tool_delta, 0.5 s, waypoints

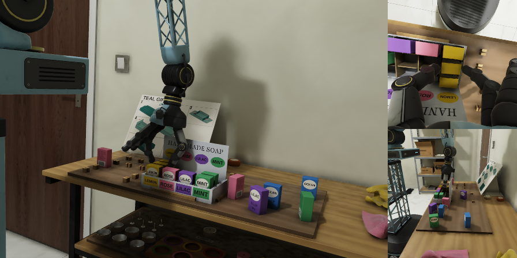R -86 273 1080, -12 98 -16, -94 -6 35, 49, tips 0 -40 175, 30 121 161, 0 32 179, -30 125 157. Base. Camera 1155, 1 15 99, 100 -8 0

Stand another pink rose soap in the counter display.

R515441402489490566517t500494501i500505496m500510499r500500500 B500500500
